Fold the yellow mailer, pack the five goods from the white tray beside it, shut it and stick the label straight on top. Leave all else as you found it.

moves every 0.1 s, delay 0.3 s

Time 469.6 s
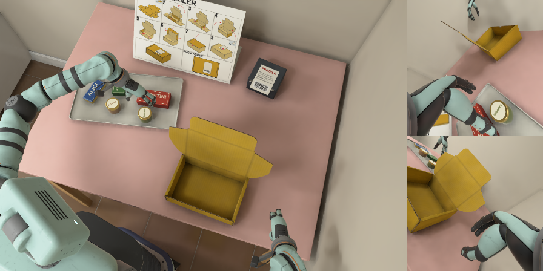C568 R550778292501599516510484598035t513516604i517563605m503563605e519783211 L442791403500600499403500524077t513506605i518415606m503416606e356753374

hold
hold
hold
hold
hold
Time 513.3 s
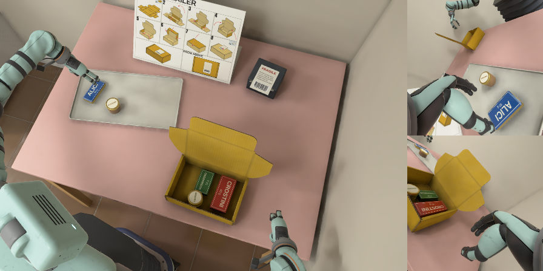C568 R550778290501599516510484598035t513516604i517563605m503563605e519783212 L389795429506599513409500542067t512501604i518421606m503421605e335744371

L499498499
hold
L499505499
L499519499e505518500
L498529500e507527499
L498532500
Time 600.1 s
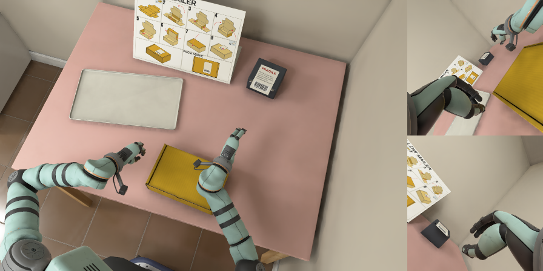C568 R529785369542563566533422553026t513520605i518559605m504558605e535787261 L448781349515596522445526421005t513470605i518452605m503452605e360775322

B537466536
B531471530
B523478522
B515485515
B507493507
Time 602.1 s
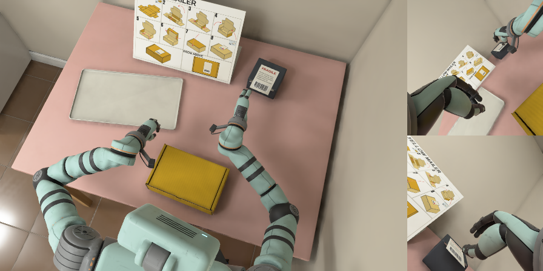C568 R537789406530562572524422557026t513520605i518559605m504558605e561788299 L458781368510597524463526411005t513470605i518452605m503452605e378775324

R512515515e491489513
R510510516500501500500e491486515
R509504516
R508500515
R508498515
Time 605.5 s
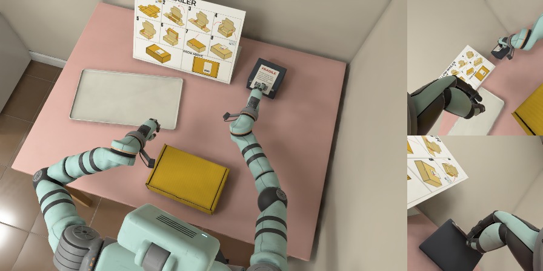C568 R551804422537560571527420553001t513533604i518546606m504547606e552780309 L458781368510596524463526411005t513470605i518452605m503452605e378775324

hold
Rt501512496i499490496m500493497
Rt502513495i499489496
Rt502514494i499489495m500493496
hold
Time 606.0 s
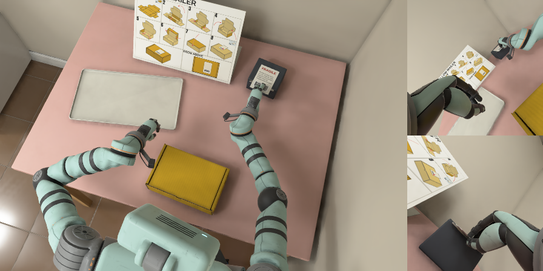C568 R551804422537560571527420553000t513534604i518545605m504547606e552780309 L458781368510596524463526411005t513470605i518452605m503452605e378775324

hold
R502495498
R502490499
R502486500t501511496i500488495m501493497
R502484500
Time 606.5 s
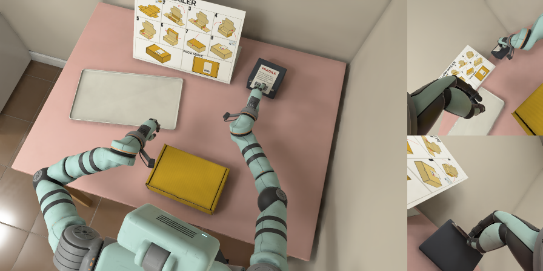C568 R551804423536560572527420553000t513535603i517546605m503547605e552780309 L458781368510596524463526411005t513470605i518452605m503452605e378775324

R502483501
R503483502
R503482503
R503481502
R502480501501500499500
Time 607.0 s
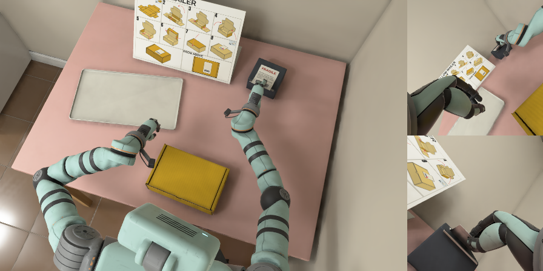C568 R552798424536560571527420554000t513535603i517544605m504544604e554778310 L458781368510596524463526411005t513470605i518452605m503452605e378775324

R501478500502500499500
R500477500502500499500
R501477500
R501475499501500500500
R501473498501500500500e506490503
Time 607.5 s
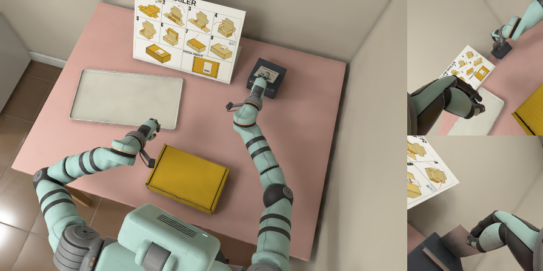C568 R553788426537559572527419553000t513535603i517544605m504544604e556775311 L458781368510597524463526411005t513470605i518452605m503452605e378775324

R501472498e506488504
R500473499
R500484499
R500493498
hold
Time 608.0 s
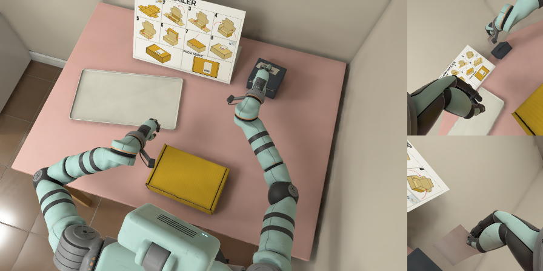C568 R554774426537558573526418551000t513535603i517544605m504544604e559771312 L458781368510596524463526411005t513470605i518452605m503452605e378775324

hold
hold
B493501497
B482503492
B469505487
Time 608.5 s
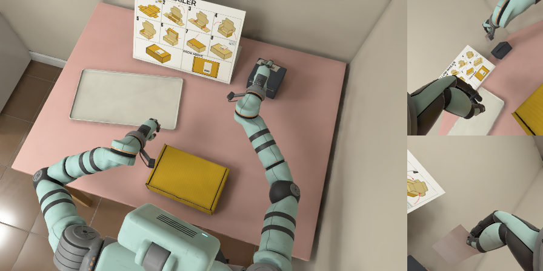C568 R553771426537558573526418551000t513535603i517544605m504544604e559770312 L458781368510597524463526411005t513470605i518452605m503452605e378775324

B458506482
B449508477
B443509475
Rt500512495i500490496m500497498 B439510474
B439510473
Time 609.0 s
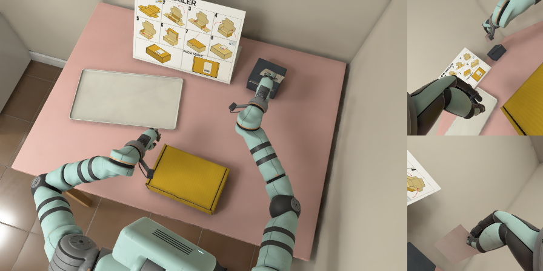C568 R556771411540558571528418550000t513535603i517544605m504544604e558770297 L459781358511597524459526412005t513470605i518452605m503452605e377775315

B442510474
B446509477
B454507480
B465505485
R502501502500500500500 B477503490
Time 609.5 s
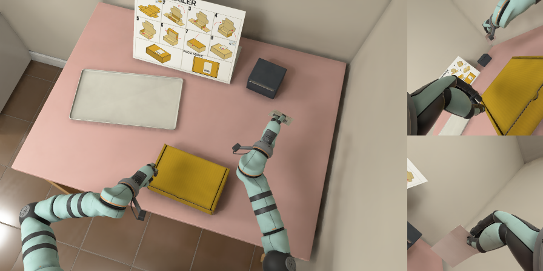C568 R560770371547557567533418547000t513536603i518543605m503545604e550770258 L458780327513596523451526417005t513470605i518452605m503452605e373775295

hold
hold
hold
R500498498
hold
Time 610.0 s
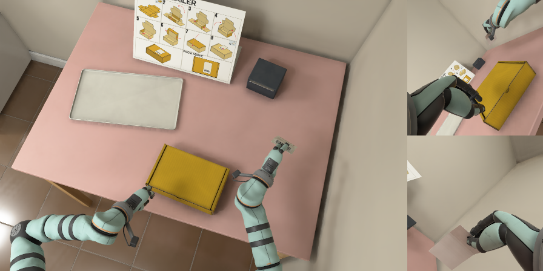C568 R560770351550557565535418545000t513536603i518543605m503545604e545769240 L456780312515596522447527420005t513470605i518452605m503452605e370776284

hold
hold
hold
L499500507500505499500
R498498498 L498501514501510498500
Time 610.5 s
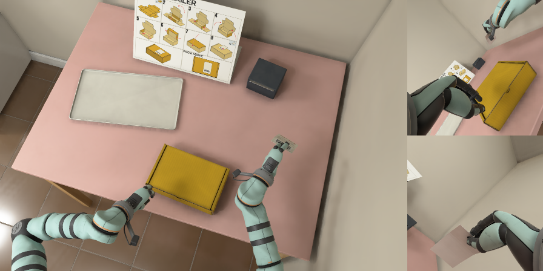C568 R560770352550557565535418545000t513536603i518543605m503545604e545770239 L456780313515596522447526420005t513470605i518452605m503452605e369775284

R485497493500498500500 L496501519502514498500
R470498489501497499500 L496501522502516498500
R459500486501496499500 L496501523502516497500
R453500485501495499500 L496502524501516496500
R450499484501495499500e489514497 L495502524502517497500
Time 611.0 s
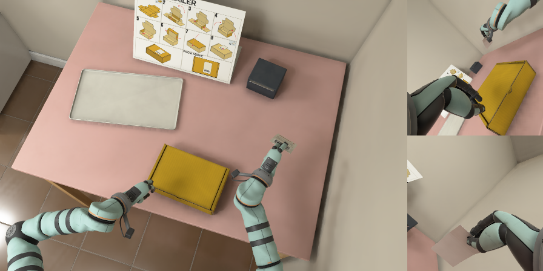C568 R558771351549558565535418546000t513536603i518543605m503545604e545771239 L456782319519596521437528427005t513470605i518452605m503452605e365775282

R449500484501495499500e487512499 L496502524502517497500
R449500484501494499500 L496501524502516497500
R449500484501494499500 L496501524502516497500
R449500484500495499500 L497501524502516497500
R451500484501495499500t500511496m500495498e480509502 L497502524502516497500
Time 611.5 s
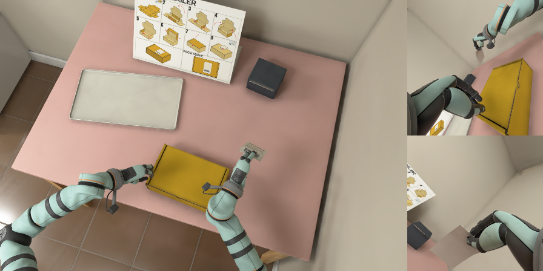C568 R532771344544555570529417547000t513536603i518543605m503545604e540780236 L454783332530594515419533451005t513470605i518452605m503452605e361773280

R454502485501495499500e481507501 L497502524503516498500
R458505487500496499500e480507501 L497501523503516498500
R464507489 L497500520502514498500
R470510490501499500500 L498501516502512498500
R473512491501499500500 L500499509501507499500
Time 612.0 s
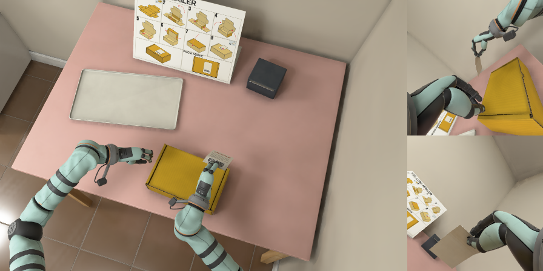C568 R505772336538554575523416549000t512535604i518543605m503545604e530787236 L452785346539592507410539479005t513470605i518452605m503452605e370773286

R477512492
R487507494 L500498498
R496501497
hold
hold
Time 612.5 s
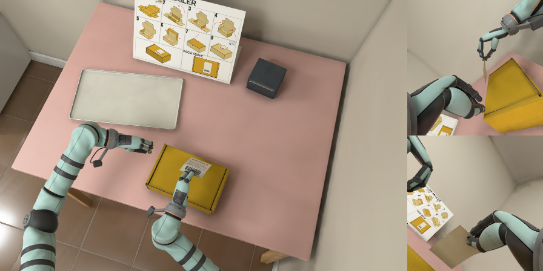C568 R488778332537553576521415549000t512535604i518543605m503545604e519791235 L451786354542591501410542496005t513470605i518452605m503452605e380770291

hold
hold
hold
L501497498
hold
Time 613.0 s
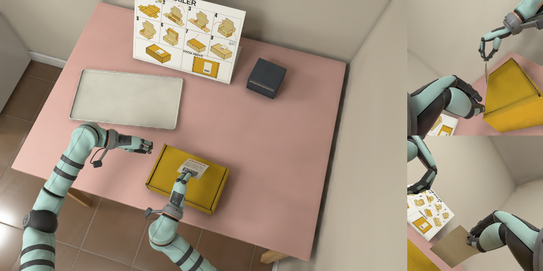C568 R487779331537553576521415549000t512535604i518543605m503545604e518791235 L451786354542591502409542496005t513470605i518452605m503452605e380770291

hold
hold
R503504500501500503500 L509503495
R506510501502500505500 L516507492
R505511501 L512505493
